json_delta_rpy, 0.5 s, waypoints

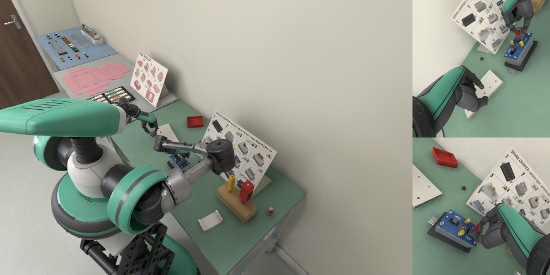R 404 3 122, 3 0 -100, 97 -25 3, 7, tips 16 30 124, 16 61 125, 6 45 63, -10 43 56, -22 42 51. L 436 248 158, 0 1 -100, -73 69 0, 9, tips 14 -29 124, 15 -64 125, 6 -44 74, -10 -40 66, -22 -39 60. Base. Camera -163 -560 1036, 58 42 -70, 57 -82 -1

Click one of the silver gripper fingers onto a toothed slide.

{"right": {"position": {"x": 0.0, "y": -0.2, "z": 0.9}, "grip": 0.16, "thumb": {"thumb_x": -0.2, "thumb_y": -5.6, "thumb_z": 0.0}, "index": {"index_x": 0.0, "index_y": 6.3, "index_z": -0.1}, "middle": {"middle_x": 0.0, "middle_y": -1.0, "middle_z": 4.0}, "ring": {"ring_x": 0.0, "ring_y": -1.0, "ring_z": 3.0}, "little": {"little_x": 0.0, "little_y": -1.0, "little_z": 3.0}}, "left": {"position": {"x": -0.1, "y": -0.1, "z": -0.1}, "thumb": {"thumb_x": 0.2, "thumb_y": -0.1, "thumb_z": 0.0}, "index": {"index_x": -0.1, "index_y": 0.3, "index_z": -0.1}, "middle": {"middle_x": -0.1, "middle_y": -0.1, "middle_z": 0.2}, "ring": {"ring_x": -0.1, "ring_y": 0.0, "ring_z": -0.1}, "little": {"little_x": 0.2, "little_y": 0.1, "little_z": 0.0}}, "base": {"forward": 0.0, "left": -0.1, "turn_left": 0.0}}
